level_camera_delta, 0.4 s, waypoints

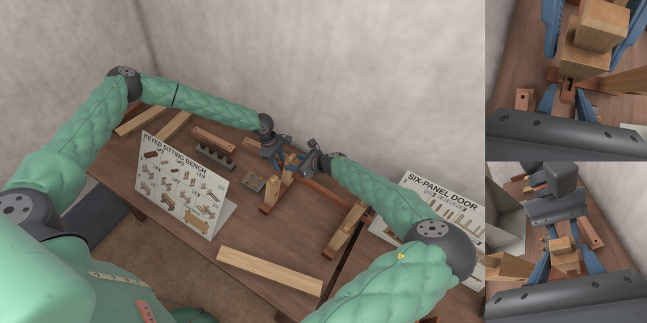R 188 1009 661, -61 64 47, 62 0 79, 54. L 149 1069 691, 39 87 -30, -61 0 -79, 36. Base. Camera 1193, -1 83 55, 100 1 0

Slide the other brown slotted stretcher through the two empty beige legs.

R503497498500500500503 L499495501500500500500 B500500500
